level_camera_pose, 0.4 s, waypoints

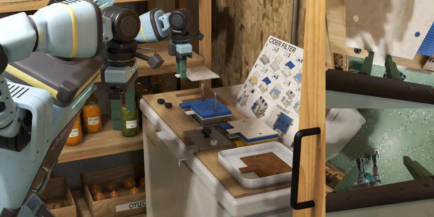R -100 446 1144, 0 100 0, -17 0 -99, 110. L 52 598 1935, 0 100 0, 32 0 -95, 29. Base. Camera 748, -1 35 94, 100 3 0
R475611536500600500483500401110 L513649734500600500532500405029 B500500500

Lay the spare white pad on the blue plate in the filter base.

L520645706500600500532500405000
